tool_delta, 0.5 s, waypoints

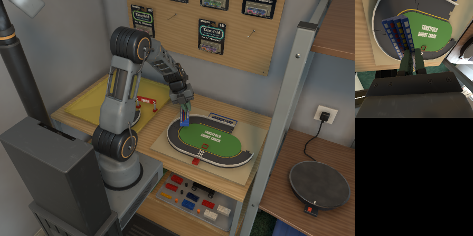R 42 806 1012, 33 94 -2, 94 -33 -4, 10. Base. Camera 975, 0 65 76, 100 0 0

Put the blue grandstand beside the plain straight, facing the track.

R559592536501522436498 B500500500
